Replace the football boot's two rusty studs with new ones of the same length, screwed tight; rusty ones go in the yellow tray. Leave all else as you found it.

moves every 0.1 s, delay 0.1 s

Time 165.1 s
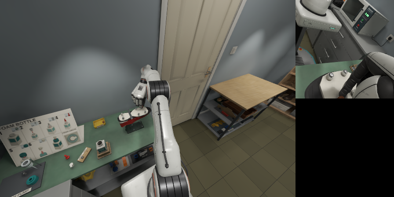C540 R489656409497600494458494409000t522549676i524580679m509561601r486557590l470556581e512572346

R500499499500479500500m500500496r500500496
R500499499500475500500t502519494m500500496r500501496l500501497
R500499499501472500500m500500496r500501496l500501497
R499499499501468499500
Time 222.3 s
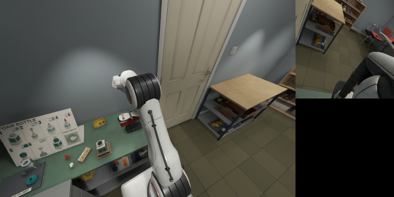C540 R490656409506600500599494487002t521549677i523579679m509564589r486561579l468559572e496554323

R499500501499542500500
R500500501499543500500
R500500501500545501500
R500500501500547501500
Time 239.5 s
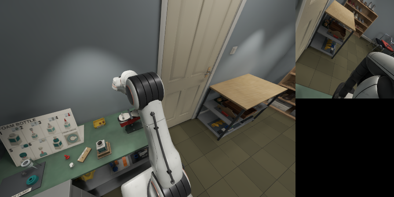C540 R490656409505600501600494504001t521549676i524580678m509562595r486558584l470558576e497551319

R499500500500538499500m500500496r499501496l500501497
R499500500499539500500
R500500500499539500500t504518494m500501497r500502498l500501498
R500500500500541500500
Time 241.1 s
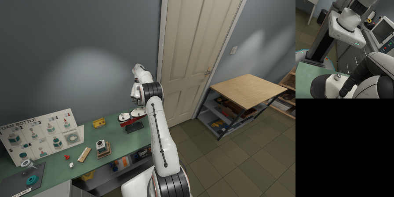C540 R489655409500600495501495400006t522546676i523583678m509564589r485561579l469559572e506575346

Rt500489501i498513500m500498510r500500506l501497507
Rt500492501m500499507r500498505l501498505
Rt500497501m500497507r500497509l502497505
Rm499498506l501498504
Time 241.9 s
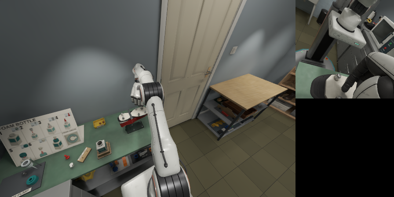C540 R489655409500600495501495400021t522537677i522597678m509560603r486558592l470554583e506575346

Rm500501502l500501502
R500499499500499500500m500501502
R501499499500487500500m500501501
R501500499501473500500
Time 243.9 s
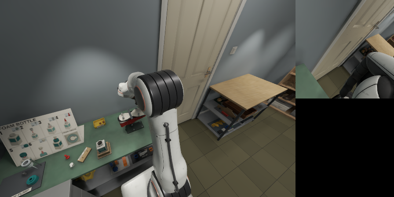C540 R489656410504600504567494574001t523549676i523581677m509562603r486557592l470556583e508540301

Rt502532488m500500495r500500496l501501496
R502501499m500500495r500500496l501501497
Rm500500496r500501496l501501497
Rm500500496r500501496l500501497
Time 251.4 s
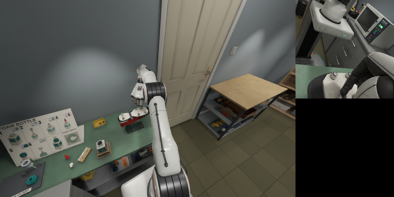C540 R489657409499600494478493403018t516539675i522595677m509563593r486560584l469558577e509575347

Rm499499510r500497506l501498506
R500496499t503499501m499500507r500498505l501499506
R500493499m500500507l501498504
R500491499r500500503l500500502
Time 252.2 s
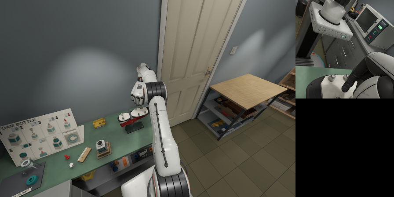C540 R489653409499600494478494403021t521536677i522596678m509562605r486557593l469555585e509574347

hold
R500499498501498500500
R500499498502487500500
R500499498502475500500
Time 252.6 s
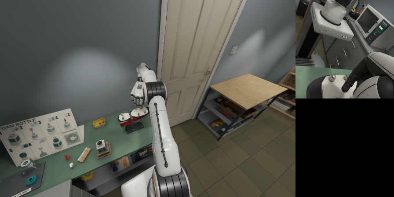C540 R489653409499600495485495401021t521536677i522596678m509562605r486557593l470555585e508574346

R500501498501468499500
R500504498500467499500
R500506498499474499500
R500506498499484498500
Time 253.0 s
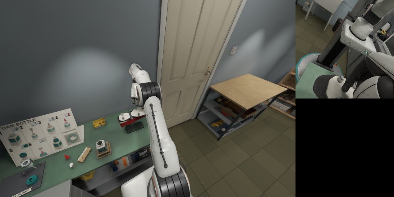C540 R489655409501600496529496404021t521536677i522596678m509562605r486557593l470555585e502573344

R501506499499493499500
R501504499499498499500t500503500
Rt501509500i500494501
Rt500512500i500490501
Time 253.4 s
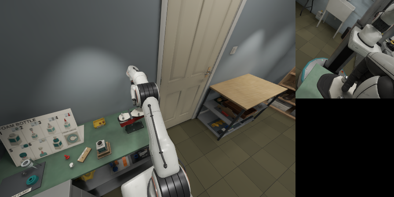C540 R489657409503600495535494407017t521540677i522595678m509562605r486557593l470555585e500575345

R500499499t500512500i501489500
Rt500503499i500495499
Rt501505498i501494498m499500498r500501498l501500498
Rt501507498i501494498m500500497r500501497
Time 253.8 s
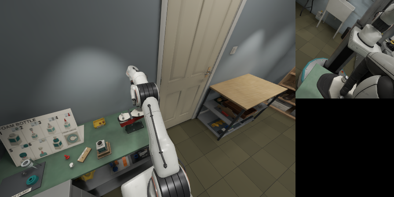C540 R489657409503600495535494407004t522548676i522584677m509562605r486557593l470555584e500575345

Rm500500497l500501497
Rt500507498i500495499m500500497r500500498
Rt500508498r499500498l500500498
Rt501509497i501494498m500500498
Rt501510497i501493498m500500498r500501498
Rt501511497i501492498l501501499
Rt501512497i501491497m500500498
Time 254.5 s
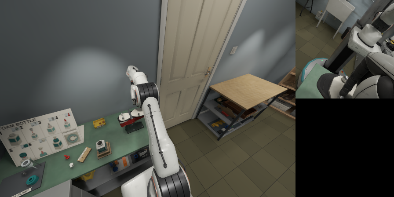C540 R489656409503600495535494407001t522550676i523582677m509562599r486558588l470557580e500575345

Rt501513497i502490497r500500499l500500499
Rt501514496i502489496l500500499
Rt501515495i502488496m500500499r500500499
R501500499500502500500t501516495i502487496m500500498r499501499l501500499
R501500499500513500500t501517494i502486495r499501498
R501500499501526501500
R501500499500533501500t502519494i502485494m500500499l500501499
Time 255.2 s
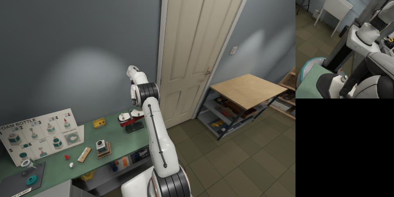C540 R489657409502600495523494403000t520550676i523581677m509563597r486559586l470557578e503576346

R501499499499533501500t505519494i503483494r500500499l500501499
R500499499499529501500t507521494i503483494m500500498
R499499499500523501500t509522493i503482493r500500499l501500499
R499499499501513501500
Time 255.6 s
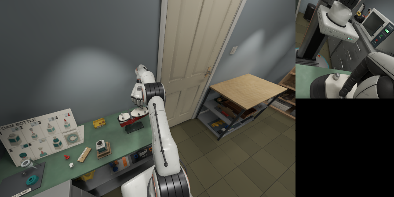C540 R489657409500600493477493403000t516550676i524580677m509563595r486559585l469558577e509575347

Rt510524492i502481493m500500499r500501499l501500499
Rt511525491i502480492m500500499r500501498l500500499
R499499500t512526491m500500498
Rt513527490i503478491l500501499
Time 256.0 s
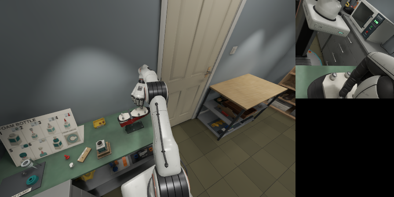C540 R489657409499600494470494405000t516551676i523581677m509563593r486559583l469558576e510574346

Rt510521493i503483493
Rt503507498i501494498m500500501l501500500
Rt500499500i500501500l500499501
Rt499498500
Rt500498500i500501500
Rt500498500i500501500
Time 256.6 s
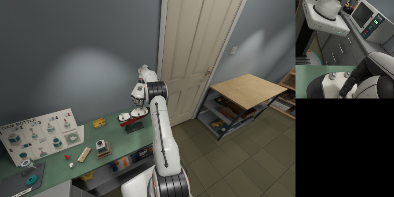C540 R489657409498600494470494405004t516548676i523583678m509563594r486560583l469557576e510574346

Rt501494500i499506500m500500502r500499502l501500501
Rt503489500i498514500m500500503r500499503l501500502
Rt504491500i498512500
Rt504495501i499506501m499500503r500500503l500500502
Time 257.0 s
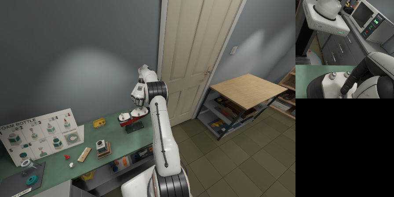C540 R489657409498600494470494405020t518539676i522595678m509563597r486559586l469557578e510574346

R500498499m499500503r500500503l500500502
R500496499i500499500m500500503l500500502
R500493499t501500500m500500503r500500503l501500502
R500491499m500500503r500500503l501500502
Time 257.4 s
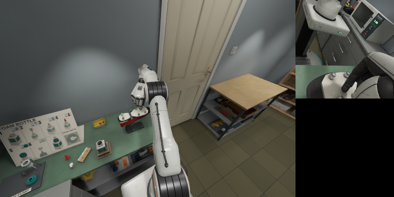C540 R489655409498600494471494405021t521537677i522596678m509562600r486559589l469557580e510573346

R500492499m500500503r500500503l500500502
R501495499m500500503r500500503l500499502
Rm500500503r500499502
Rl501499501
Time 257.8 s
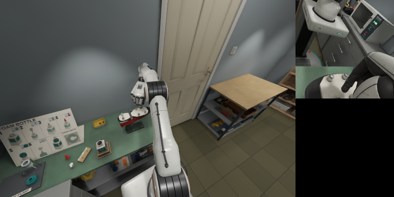C540 R489653410498600494471494405021t521537677i522596678m509562604r486558593l469556583e510573346

Rr500499501l501499501
R500499498500499500500l501499501
R500499498500493500500
R500500498500485500500
R500502498501477500500
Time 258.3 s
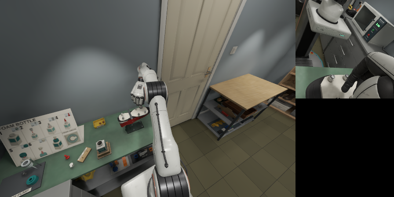C540 R489653409499600494481494402021t521537677i522596678m509562605r486557594l470555584e509574346

R500503498502471500500
R500504498501469499500
R500506498500473498500
R500506498499484498500
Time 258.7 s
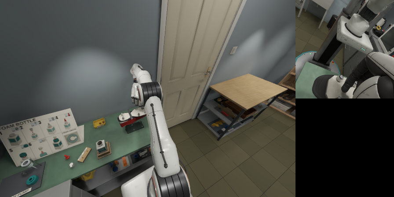C540 R489655409501600496523496403021t521537677i522596678m509562605r486557594l470555584e503574345

R500504499499494499500t500503500i499498500
Rt500509500i500492500
Rt500512500i501489500
Rt500511500i501488500
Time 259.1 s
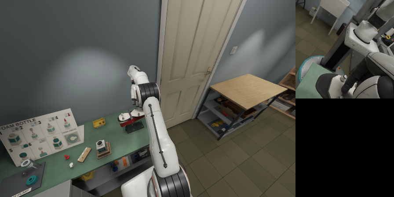C540 R489657409502600495528495404009t521545677i522589678m509562605r486557594l470555584e501575345

Rt500504499i500495499r500500499
Rt501516494i502485494m500500497r500500497l500501497
Rt503529488i505474488m500499495r500500496l501501496
Rt504538483i506467484m500500495r500500496
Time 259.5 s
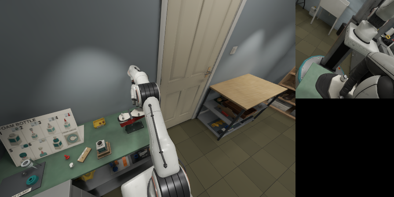C540 R489657409502600495528495404000t522550676i523581676m509562602r486557591l470556582e501575345

Ri506467484m500500495r500500496l501501496
Rt504538483i506465483m500500496r500500496
Rm500500496r500501496l501501497
Rm500500496r500501496l500501497
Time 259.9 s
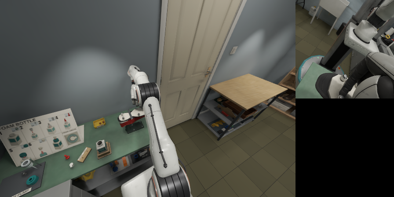C540 R489657409502600495528495404000t522551675i523581676m509562597r486557586l470557577e501575345

R501499498m500500496r499501496l500501497
Rm500500496r499501496l500501497
Rm500500496l500501497
Rm500501497r500502498
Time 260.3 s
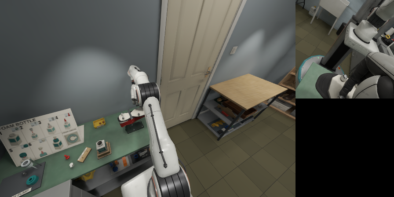C540 R489657409502600495528495404000t522551675i523581676m509563592r486558581l469559573e501575345

hold
R501499498500502500500
R501499498500512500500m500501499r499502499
R501499499500524500500
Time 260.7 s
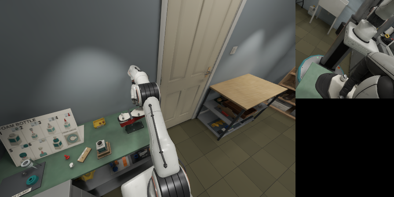C540 R489657409502600495521495402000t521551675i523580676m510564590r486560580l469559572e503575345

R501499499499529500500
R500499499499530501500
R499499499500529501500t510538483r500500499
R499498499500527501500
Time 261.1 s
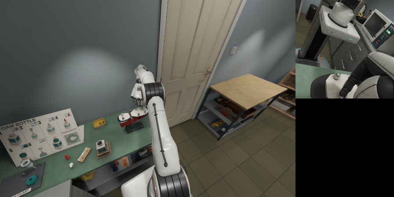C540 R489657409500600494478494403000t515552675i523580676m510565589r485561580l469559572e509575347

R498498499500524501500
R498498500501520501500t516537484i506467484
R498498500501513501500
Rt520537484i506468484
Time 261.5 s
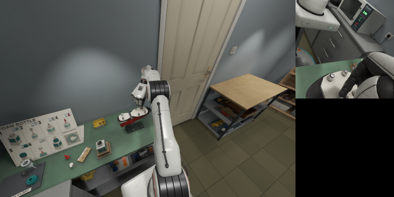C540 R489657409499600494451494413000t511552674i524579676m510564589r486561580l469559572e513571345

Rt521536485i505469485
Ri505470486
Rt515527490i504477490
Rt500509497i501493497
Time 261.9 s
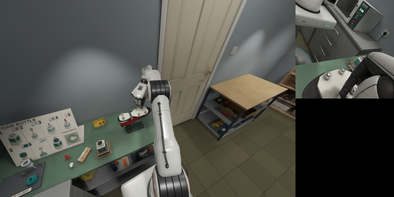C540 R488657410498600494451494413000t518552675i524579676m510564589r486561580l469559572e514571345

R503498497t493499499i500501500
Rt494499499i500502500
Rt497498500i500502500
Rt499497500i499502500
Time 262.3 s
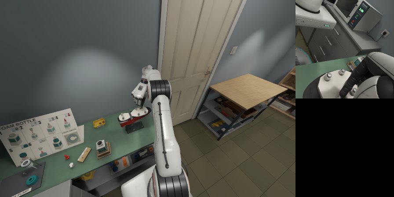C540 R489656409497600494450494413002t511550674i523582676m510564589r486561580l469559572e514570345

Rt501493500i499506500m500499502r500499502l500499502
Rt505488501i499514501m499501505r500500505l501496504
Rt507490502m499499507r500498505l501498507
Rt507494502i499506501m500498511r500497509l501499505
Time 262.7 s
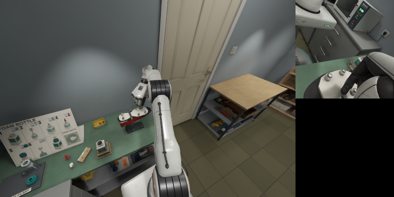C540 R489656409498600494450494413020t516539676i522595677m509564594r486560584l469556576e514571345

Rl501500503
R500496499t503499500m500500503r500499507l500500502
R500493499m499500503r500500503l500500502
R500491499r500500502l500500502
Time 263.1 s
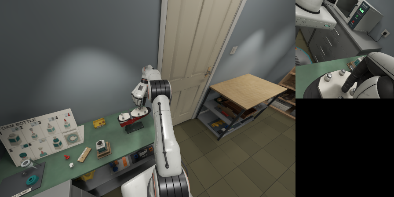C540 R489655409497600494451494413021t521537676i521596678m509562602r486557593l469556581e514570344

R501492499m500500503r500500501l501500502
R501494499m500500502l501500503
hold
hold
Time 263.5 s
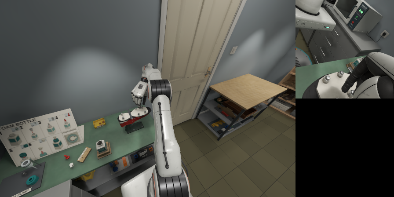C540 R489653409498600494451494413021t521537676i521596678m509561605r486557594l470556584e514570344

hold
R500488496502498501500
R502476492505496501500t500496500i500504500
R504468483510491501500t500491500i500509500
R505468476514487501500t500494500
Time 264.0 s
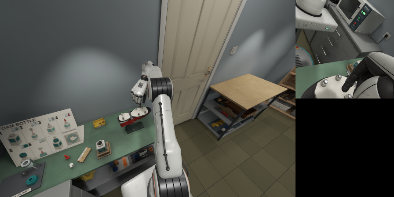C540 R490645406496600502457500410028t521532676i522600678m509562605r486557594l470556584e514561336

R506470472516484501500t500496500i499504500
R507475471517483500500t500494500i499506500
R507479471517484499500t501488500i500511500
R506481471517484498500t500484500i500515500
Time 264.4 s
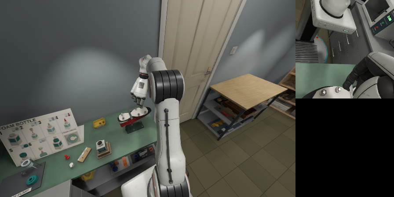C540 R492634396492596527479525405041t521524676i521610678m509562605r486557594l470556584e516543312

R506484473516485497500t500487500i500512500
R506488477513488497500
R505492483509491497500
R502496491505495498500
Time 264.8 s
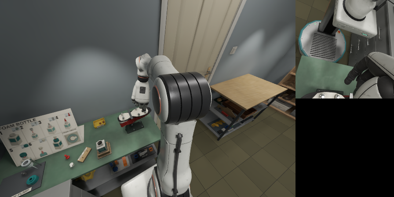C540 R494628388489588545498545411060t521511676i521622678m509562605r486557594l470556584e518536290

hold
R501500500
hold
hold
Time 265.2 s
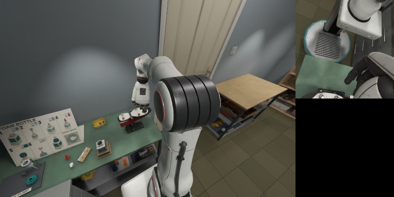C540 R494628387489588546499546411060t521511676i521622678m509562605r486557594l470556584e519536288

hold
R500499499
hold
hold
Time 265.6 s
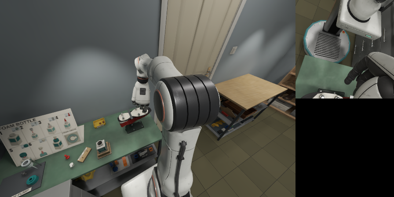C540 R494628387489588546499546411060t521511676i521622678m509562605r486557594l470556584e518536289

hold
hold
hold
